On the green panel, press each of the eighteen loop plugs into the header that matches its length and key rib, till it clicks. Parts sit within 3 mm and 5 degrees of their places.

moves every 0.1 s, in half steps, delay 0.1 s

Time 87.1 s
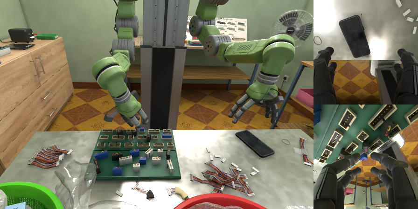C531 R488604392528591530427500568020t518482646i518518647m482518647r482482647e470549451 L598592390500600500400500496126t518574647i518426647m482426647r482574647e575543463

hold
hold
R499512502500498500500
R499524502500496500500
R499526502
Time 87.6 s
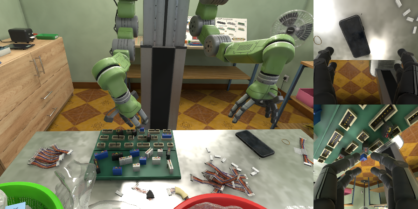C531 R488606392528591530426500568020t518482646i518518647m482518647r482482647e470550451 L598592390500600500400500496126t518574647i518426647m482426647r482574647e575543463

R499518502t500502500i500497500m500496500r500503500
Rt500505500i500495500m500494500r500505500
Ri500495500m500494500r500505500
R499500502t500505500i500495500m500494500r500505500
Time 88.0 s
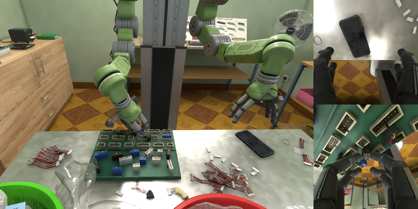C531 R488609392528591530426500567014t518485646i518515647m482514647r482485647e470551451 L598592390500600500400500496126t518574647i518426647m482426647r482574647e575543463

Rt500499500i500499500m500494500r500505500
Rt500499500m500494500r500505500
Rm500494500r500506500
Rr500506500
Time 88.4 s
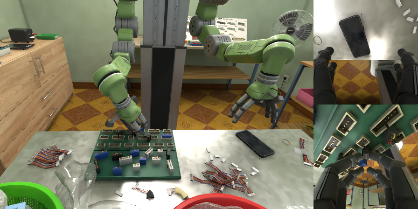C531 R488609392528591530426500567013t518485647i518514647m482507647r482489647e470551451 L598592390500600500400500496126t518574647i518426647m482426647r482574647e575543463

Rt500505498i500492497m500493496r500508496
Rt500516493i500477489m500479487r500523487
Rt500526487i500465479m500467477r500535476
Rt500528484i500462475m500465473r500538473
